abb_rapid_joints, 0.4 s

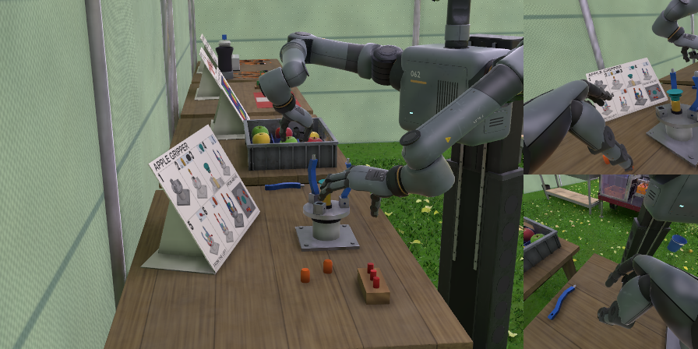R joints 72 84 -69 123 122 -111 -89, 379 -308 1059, -4 -45 -89, -91 38 -15, 24, tips 17 19 123, 26 74 125, 6 44 74, -13 41 66. L joints 106 71 -131 87 -148 -48 -90, 569 170 1041, -7 -61 -79, -61 65 -45, 96, tips 17 13 122, 29 -106 123, 6 -107 125, -18 -107 121. Torso joints 703. Base. Camera 1458 1175 1510, -52 -80 -29, -83 55 -2
T_ROB_R: MoveAbsJ [72.0,83.9,-69.0,123.1,121.6,-110.5,-88.9], vmax, fine, tool0;
T_ROB_R: g_MoveTo 23.8;
T_ROB_R: Set_thumb [16.9,18.5,123.4];
T_ROB_R: Set_index [26.0,74.0,125.0];
T_ROB_R: Set_middle [5.6,43.6,74.4];
T_ROB_R: Set_ring [-13.1,40.6,66.2];
T_ROB_L: MoveAbsJ [105.9,70.9,-131.2,86.7,-148.3,-48.4,-90.4], vmax, fine, tool0;
T_ROB_L: g_MoveTo 96.0;
T_ROB_L: Set_thumb [16.9,12.7,122.0];
T_ROB_L: Set_index [29.1,-106.0,123.5];
T_ROB_L: Set_middle [5.6,-106.9,124.6];
T_ROB_L: Set_ring [-18.0,-107.0,121.0];
Set_torso [702.7];
Set_base [0.0,0.0,0.0];

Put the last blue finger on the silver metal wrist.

T_ROB_R: MoveAbsJ [61.9,99.0,-70.8,139.2,102.5,-105.9,-122.2], vmax, fine, tool0;
T_ROB_R: g_MoveTo 24.2;
T_ROB_R: Set_thumb [17.0,18.1,123.4];
T_ROB_R: Set_index [26.5,74.0,125.0];
T_ROB_R: Set_middle [5.6,43.7,74.5];
T_ROB_R: Set_ring [-13.4,40.8,66.1];
T_ROB_L: MoveAbsJ [106.0,71.0,-131.2,86.7,-148.3,-48.3,-90.4], vmax, fine, tool0;
T_ROB_L: Set_thumb [16.8,12.6,122.0];
